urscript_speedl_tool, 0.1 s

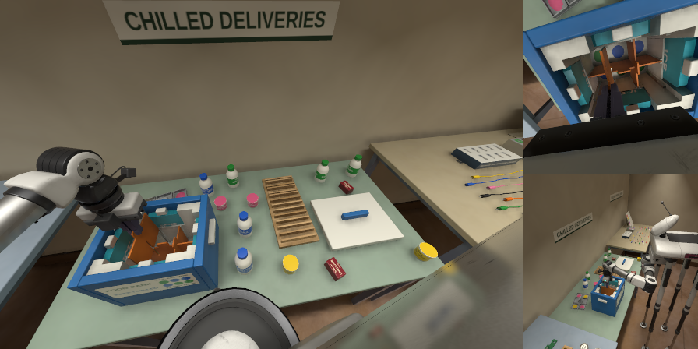R -338 431 232, 0 100 -1, 99 0 16, 3. Base. Camera 660, 0 70 72, 100 0 0

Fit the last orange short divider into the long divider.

speedl(in_tool([0.000, 0.000, 0.041, 0.00, 0.00, 0.00]), a=5)
rq_move(255)
set_base([0.000, 0.000, 0.00])
